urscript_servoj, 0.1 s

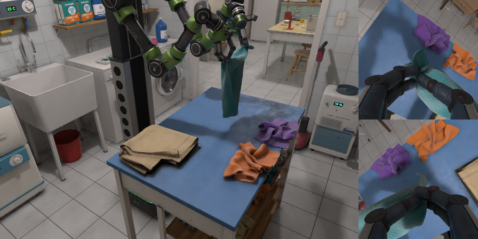R joints -9 28 117 29 -101 138, 613 -91 1264, 30 -1 -95, -45 -89 -13, 0, tips 0 -2 139, 12 2 141, -12 11 145. L joints -7 29 119 30 -103 140, 612 110 1282, 31 0 -95, 48 -86 15, 0, tips 0 6 141, 12 -9 144, -12 -9 144. Torso joints 780. Base. Camera 1110 -1167 1638, -51 70 -51, 82 57 -3
servoj([-0.1587, 0.4880, 2.0503, 0.5039, -1.7593, 2.4114]) # right
rq_move(255) # right
set_thumb([0.000, -0.002, 0.139]) # right
set_index([0.012, 0.002, 0.141]) # right
set_middle([-0.012, 0.011, 0.145]) # right
servoj([-0.1175, 0.5118, 2.0780, 0.5213, -1.7918, 2.4468]) # left
rq_move(255) # left
set_thumb([0.000, 0.006, 0.141]) # left
set_index([0.012, -0.009, 0.144]) # left
set_middle([-0.012, -0.009, 0.144]) # left
set_torso([0.780])
set_base([0.000, 0.000, 0.0000])

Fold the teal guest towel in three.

set_thumb([0.000, 0.015, 0.128]) # right
set_index([0.012, -0.008, 0.135]) # right
set_middle([-0.012, -0.012, 0.134]) # right
set_thumb([0.000, -0.014, 0.129]) # left
set_index([0.012, 0.009, 0.135]) # left
set_middle([-0.012, 0.010, 0.135]) # left
set_base([0.000, 0.000, 0.0003])
